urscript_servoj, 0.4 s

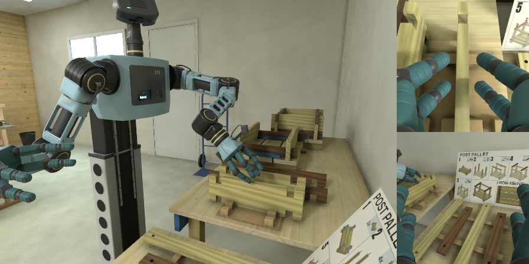R joints -23 14 74 105 115 -93 26, 293 -491 241, 87 49 -7, 48 -87 -12, 112, tips 19 -66 131, 19 66 131, -19 66 131, -19 -66 131. L joints 80 6 -106 90 -149 79 13, 550 -40 126, 74 5 -67, 7 -100 0, 28, tips 19 22 131, 19 -22 131, -19 -22 131, -19 22 131. Torso joints 734. Base. Camera 758 -715 399, -50 84 -20, 86 51 -1
servoj([-0.4036, 0.2500, 1.2868, 1.8274, 2.0028, -1.6283, 0.4514]) # right
rq_move(0) # right
set_thumb([0.019, -0.066, 0.131]) # right
set_index([0.019, 0.066, 0.131]) # right
set_middle([-0.019, 0.066, 0.131]) # right
set_ring([-0.019, -0.066, 0.131]) # right
servoj([1.3962, 0.1028, -1.8475, 1.5621, -2.6058, 1.3827, 0.2264]) # left
rq_move(192) # left
set_thumb([0.019, 0.022, 0.131]) # left
set_index([0.019, -0.022, 0.131]) # left
set_middle([-0.019, -0.022, 0.131]) # left
set_ring([-0.019, 0.022, 0.131]) # left
set_torso([0.734])
set_base([0.000, 0.000, 0.0000])

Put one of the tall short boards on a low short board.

servoj([-0.4037, 0.2506, 1.2873, 1.8280, 2.0035, -1.6282, 0.4527]) # right
servoj([1.3555, 0.0592, -1.9442, 1.4746, -2.6417, 1.3032, 0.2995]) # left
set_base([0.000, 0.000, -0.0001])
